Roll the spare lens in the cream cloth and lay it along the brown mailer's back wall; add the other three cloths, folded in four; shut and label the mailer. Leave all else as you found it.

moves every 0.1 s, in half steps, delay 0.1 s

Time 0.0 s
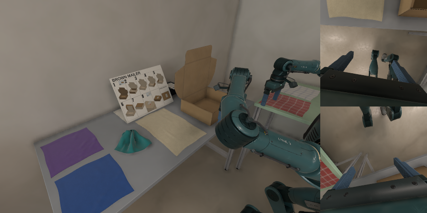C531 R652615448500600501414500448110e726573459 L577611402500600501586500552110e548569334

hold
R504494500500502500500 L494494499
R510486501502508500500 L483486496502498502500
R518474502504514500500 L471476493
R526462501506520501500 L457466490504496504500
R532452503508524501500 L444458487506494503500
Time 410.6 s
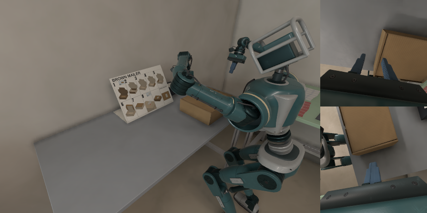C531 R626599530469592477439500580000e714576536 L536611477508599490579499561046e521566409

L488494497
hold
L500500500500500500497
hold
hold
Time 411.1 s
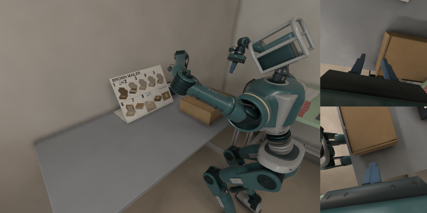C531 R626599530469592477439500580000e714576536 L532610476509599489579500561043e521566408

hold
B496500500
B483500502
B469500504
B461500504
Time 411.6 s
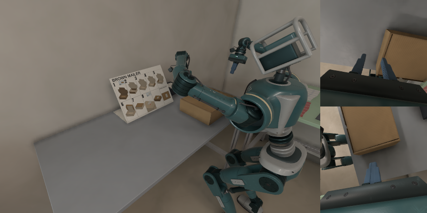C531 R628600526470592476439500579000e715576534 L535610473509599489579500562043e523566406

B463500503
B475500502
L498502502
hold
hold
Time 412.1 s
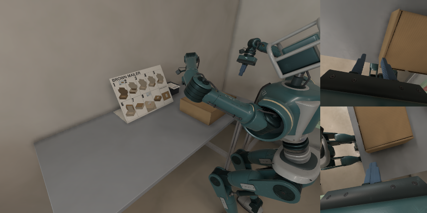C531 R637599515469592477438499579000e724576523 L544610461509599490578500562043e533566393

hold
hold
hold
R486502503504500502510
R470504505510500503500
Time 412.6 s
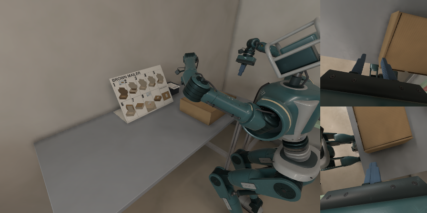C531 R636600516469592477438499579000e724576524 L543610462509599489578500562043e533566393

R450508507518500502500
R435510511522500504509
R423510514527500505500
R413510515531500507508
R407512515533500509500e432462503
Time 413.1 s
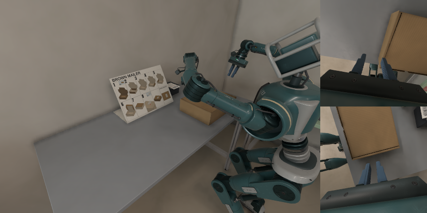C531 R619602519466594496439481577021e713570526 L543610462509599489578500562043e533566393

R407512517533500509506e429462497
R409512519531502509500
R408514521529502507504
R408516523527504507500
R410520525525506510503
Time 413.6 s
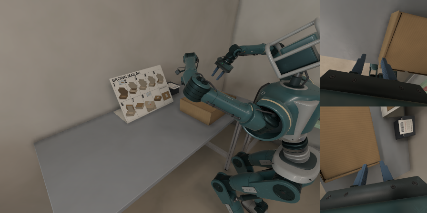C531 R593606523459589522441456568035e692561526 L543610462509599489578500562043e533566393

R410522527523504510500
R410522527521504510504e420496486
R408522527521506510500
R410522527521506510503
R408522529521506510500
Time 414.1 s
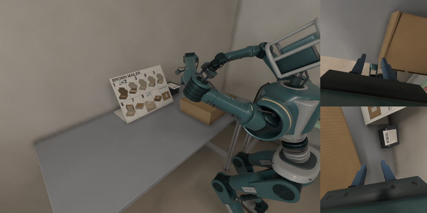C531 R568612530454578541449438560045e669560522 L543610461509599489578500562043e533566393

R410520529521506510503
R415524531521504508500
R421528532519504506500
R435532535513504507500
R451532535509502505500
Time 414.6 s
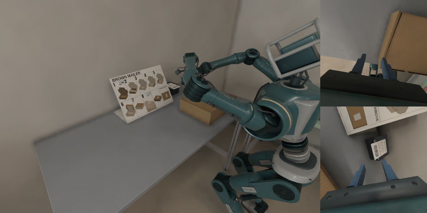C531 R544619537451567556456425550048e647568515 L543610462509599489578500562043e533566393

R469528531
R480522522
R491512515
hold
hold
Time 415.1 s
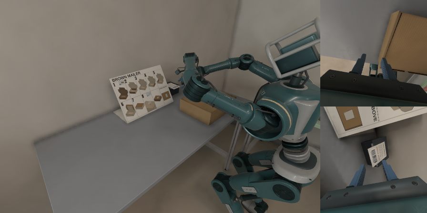C531 R537625543450564558458423549048e639576513 L543610462509599489578500562043e533566393

hold
R498502502502500502500
R494506505504500504500
R492512505507500505500
R491514507509500507500
R489516509509500507500
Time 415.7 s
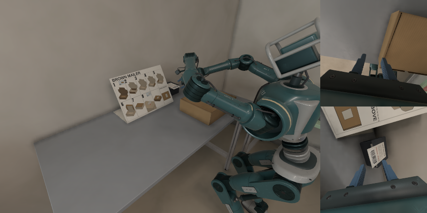C531 R537626544448561560460421546048e639576513 L543610462509599489578500562043e533566393

R487516511509500507497
R485516514e487512491
R484516518502500502500
R482518520
R484520522
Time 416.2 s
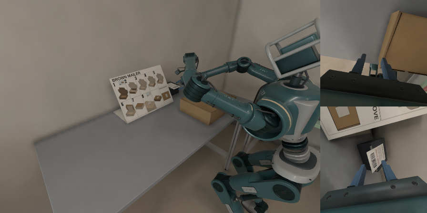C531 R533631547445555563464416541045e635581511 L543610461509599489578500562043e533566393

R486514518
R491510511
R496504504
hold
R500500500
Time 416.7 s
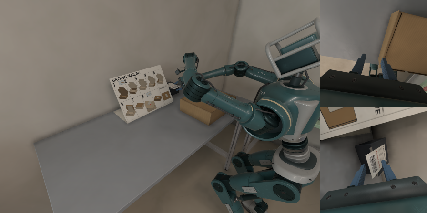C531 R529634551445555563464416541045e632586509 L543610462509599489578500562043e533566393

hold
R500500500500500500495
R498500500
R498500502500500500495
hold
R500502502500500500495
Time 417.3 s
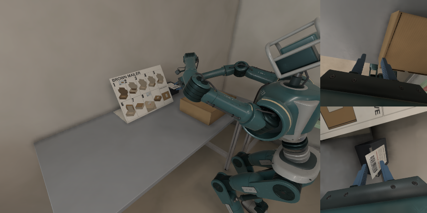C531 R529634551445555563464416541036e632586509 L543610462509599489578500562043e533566393

hold
R500500500500500500495
hold
R500498500500500500495
hold
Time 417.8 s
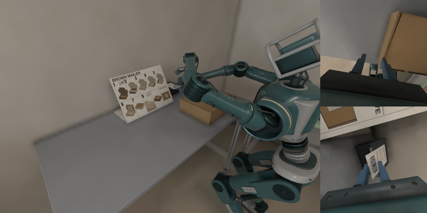C531 R529634551445555563464416541026e632586509 L543610462509599489578500562043e533566393

R500500500500500502495
hold
R500500500500500500495
hold
hold
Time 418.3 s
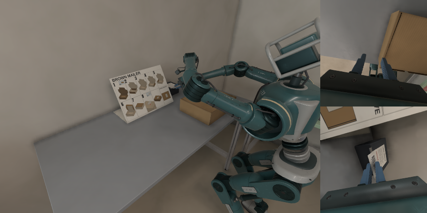C531 R529634552445554563465416541011e632586510 L543610462509599489578500562043e533566393

R500500500500500500497
hold
R500500500500500500497
hold
hold
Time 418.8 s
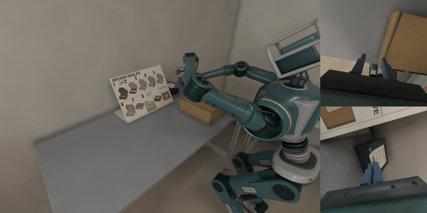C531 R529633552445554564465416541002e632586509 L543610461509599489578500562043e533566393

R504516496498500496500
hold
hold
R502508498
R500502500
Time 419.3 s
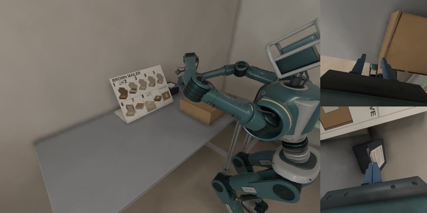C531 R529633552444553564466415540000e632586509 L543610461509599489578500562043e533566393

R500498500
R500494500
R498490502
R498490502
R498492502
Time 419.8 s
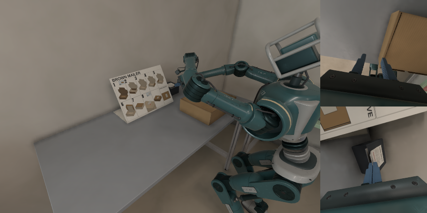C531 R528631552445555563464416541000e632586509 L543610461509599489578500562043e533566393

R498492504
R498490502
R498492502
R498496500
hold
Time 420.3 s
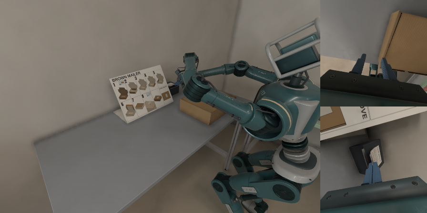C531 R528629553445555563464416541000e632585509 L543610462509599489578500562043e533566393

R500500500
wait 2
R500496502
R498492502
R496486502
R496480502
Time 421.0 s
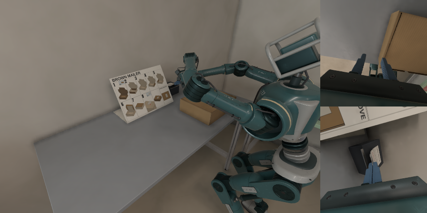C531 R528628553445555563464416541000e631585508 L543610462509599489578500562043e533566393

R496478504
R496478504
R496478502
R498478502
R498480504
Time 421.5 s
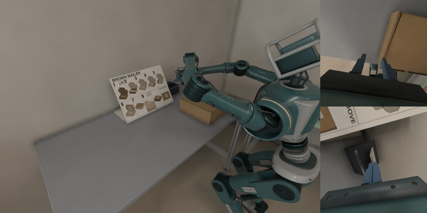C531 R527622554445555563464416541000e631584507 L543610462509599489578500562043e533566393

R498480504
R498484502
R498488502
hold
hold
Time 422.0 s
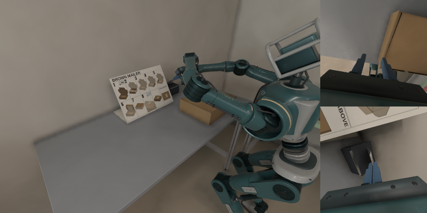C531 R526617555445555563464416541000e630583506 L543610462509599489578500562043e533566393

hold
R504494496
R507488491
R513480489
R518476482
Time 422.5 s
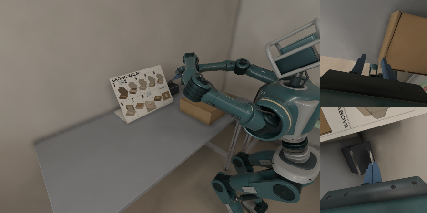C531 R527616554445555563464416541000e631581507 L543610462509599489578500562043e533566393

R524476476
R531480469
R537488464
R538494462
R540498462498502498500
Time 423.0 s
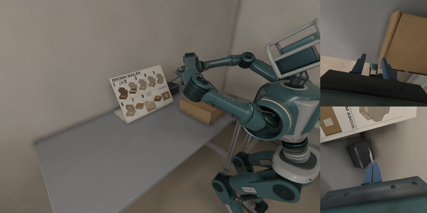C531 R535610546445554564464416541000e640571511 L543610462509599489578500562043e533566393

R540500460e531466505
R540500458e530466503
R542500460e530472503
R542502460498500498500e528476503
R540500460
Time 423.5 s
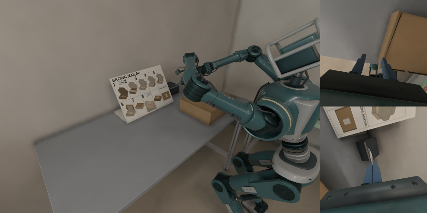C531 R546610535446555564464416542000e648562513 L543610461509599489578500562043e533566393

R540500460
R542500460
R542500460
R540500460498502498500
R540500458
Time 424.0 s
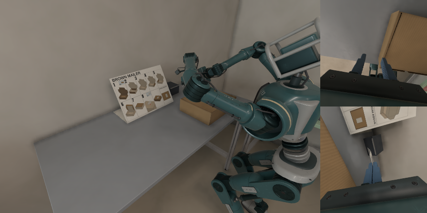C531 R558610524446556563464417542000e656556514 L543610462509599489578500562043e533566393

R542500460e519478494
R540500460e517478492
R540502460e515482492
R540504458498500498500
R540504460
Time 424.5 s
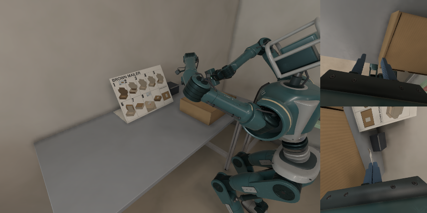C531 R570610513447556563463417543000e661551512 L543610462509599489578500562043e533566393

R540506460
R538510460
R535512464
R529512469
R520510476
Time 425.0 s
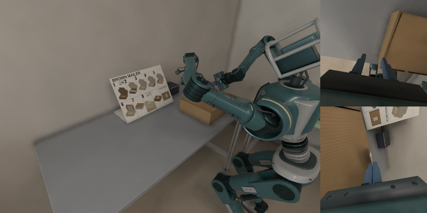C531 R581613502447557563463418544000e663548511 L543610462509599489578500562043e533566393

R514508482e497492490
hold
R502502498
hold
hold
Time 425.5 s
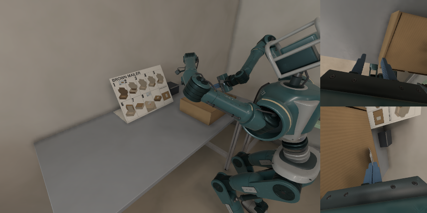C531 R585614498447557563463418544000e662547509 L543610462509599489578500562043e533566393

R500496498
R502494498
R503492494
R505490491
R505494489
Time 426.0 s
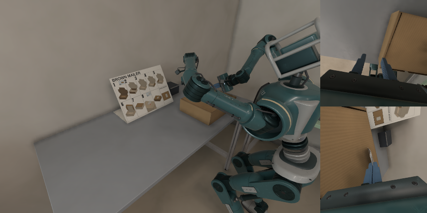C531 R585613498447557563463418544000e663547509 L543610462509599489578500562043e533566393

R507498487
R505504489
R505508491
R503510494
R502508498
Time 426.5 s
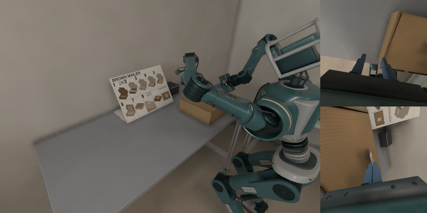C531 R587613495447557563463418544000e662546508 L543610462509599489578500562043e533566393

hold
R500502500
hold
hold
R502502498 L503500506
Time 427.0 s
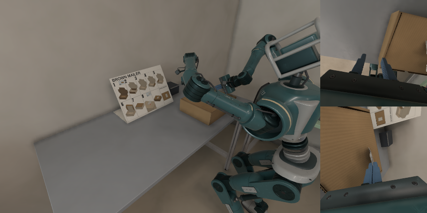C531 R587614494447557563463418544000e661546508 L543610462509599489578500562043e533566393

R504504498 L506500516498500498500
R504506496498500498500 L511500525
R504510496 L513500531498500498500
R505512493498500498500 L518500536496500498500
R507514491496500498500 L518500540496500496500
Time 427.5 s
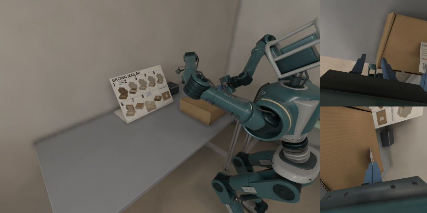C531 R588616494448558562462419544000e661547508 L545610467510599488578500562043e534566399

R507516491496500496500 L519500544496502496500
R505516493496500496500 L519502544496502496500
R506516495496500496500 L521502544
R506518495496500496500 L520500542498500498500
R504518496496500496500 L518500542496500496500e527498550
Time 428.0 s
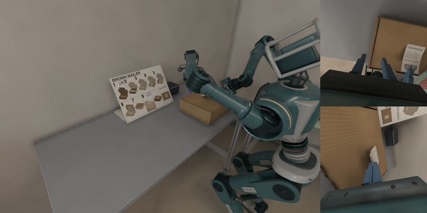C531 R589620492449562560460422548000e660548508 L550610479513598484579500562043e539566413

R502518496496500496500 L519502544496500496500
R502516496496500496500 L522504542496500498500
R502516498 L526504538498500498500
R502516500498500498500 L528506535498500498500
R502514500498500498500 L531510531498498498497
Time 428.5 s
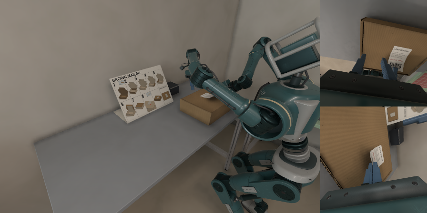C531 R590625491451566558458425550000e658550510 L556611490516597480579500562043e546567427

R500510500 L535514529498498498500
R500506498 L537514526498498498500
L539514524
R500502500 L539514524498498500500
L539514524498498498500
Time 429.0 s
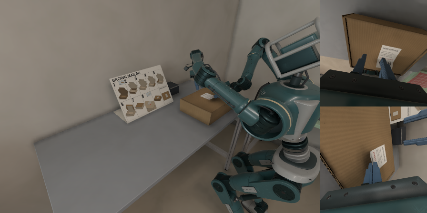C531 R590627490452567557457425551000e656551510 L566614498517596478578500563040e553570436

L539516524498498498500
L536520520
L532522517
L525526512498498500500
L521532506e507510507
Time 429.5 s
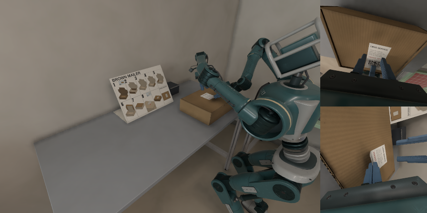C531 R590627490452567557457425551000e656551510 L576619504518595476577501564040e559573443

Re504494496 L514534501e498506500
L510530497
L506524495500500498500
L504520496
L502510498
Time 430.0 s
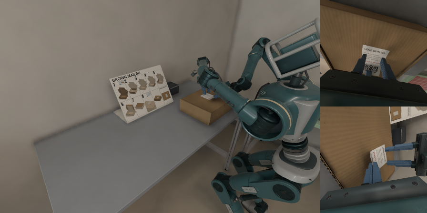C531 R590627490452567557457426551000e657551509 L580627505519595475577501564040e559576444

hold
hold
L500504500
L500508500
L500510500
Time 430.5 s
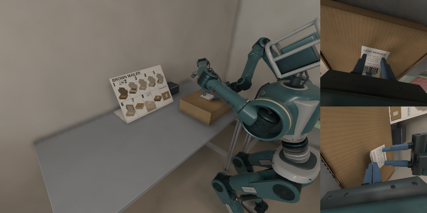C531 R590627490452567557457425551000e657551509 L580629504519595475577501564040e559577443

L500510500
hold
L498504500
hold
hold
R500498500500500500512
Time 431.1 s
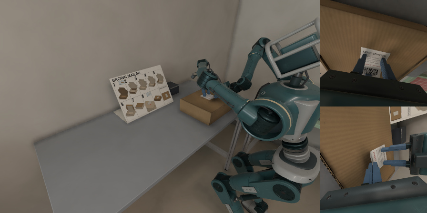C531 R590627490452567557457426551000e656551509 L580630504520595476577501564040e558578443

hold
hold
hold
R502498498
R505494493
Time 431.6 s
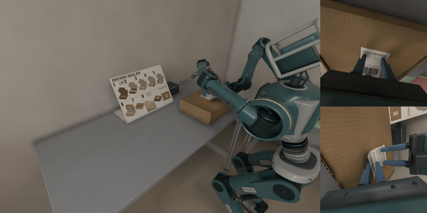C531 R590627490452567557457426551012e657551509 L580630504520595476577501564040e558578443

R511486491
R515480488
R518474494498500496507
R523470508493500495500
R526468519491500495509
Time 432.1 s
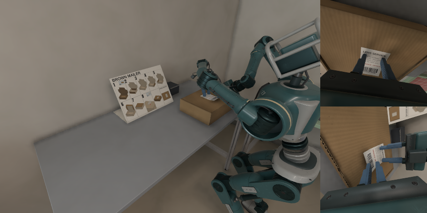C531 R594623488453567557456426551018e660548509 L580631504520595476577500564040e558578443

R529470525493500495500
R531476527495500494504
R533482529496500496500
R535484531496500498504
R535486531498502498500e562506514
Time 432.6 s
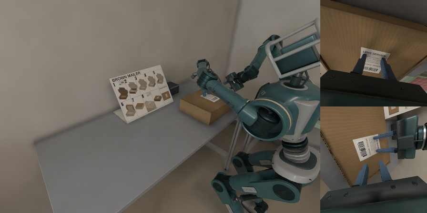C531 R602615495455573552453431555031e677548515 L580631504520595476577500564040e558578443

R537486532498502496504e561506510
R537486532
R535486531498500498504
R535488531498500498500
R537486532498500498505
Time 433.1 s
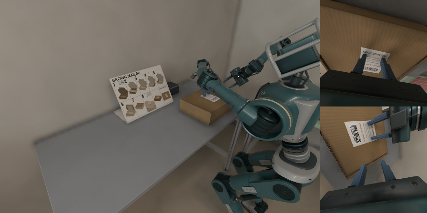C531 R612611504457575551452434557043e694552519 L580631504520595476577501564040e558578443

R537486532498500496500
R537486530498500496504
R535486531498500498500
R535486533498500498504e556526496
R537486532498502498500
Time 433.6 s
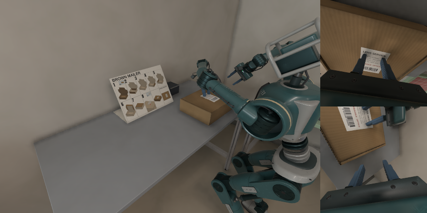C531 R622607513458577549450436558052e711560521 L580631504520595476577500564040e558578443

R535486529498502498503
R529488525498500496500
R524490522
R518494516498500498500
R511496511
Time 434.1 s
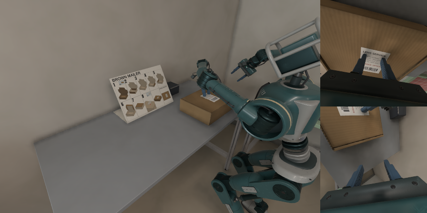C531 R631603520460578548449438560059e723567520 L580631504520595476577501564040e558577443

hold
hold
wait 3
R498502502
hold
hold
